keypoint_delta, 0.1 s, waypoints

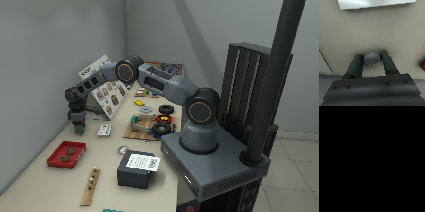R -381 611 965, 1 100 0, 16 0 -99, 50. Base. Camera 621, 1 44 90, 100 -3 0

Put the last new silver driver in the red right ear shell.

R500500500503500485498501515 B500500499
